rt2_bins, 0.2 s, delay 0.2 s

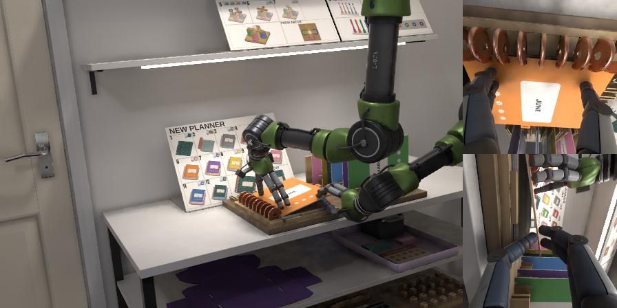R 369 195 852, 99 15 2, -5 16 99, 2, tips 0 -12 145, 12 7 146, -12 7 145. L 489 298 843, -2 -26 -97, 100 -5 0, 126, tips 0 75 146, 12 -75 146, -12 -74 146. Base. Camera -796 1016 1295, 89 -41 -21, -43 -90 -8

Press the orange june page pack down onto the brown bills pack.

0 124 128 127 128 128 128 251 128 128 128 128 128 128 128 128 128 128 128 128 128 128 128 0 128 128 127 128 128 129 128 128 128 128 128 128
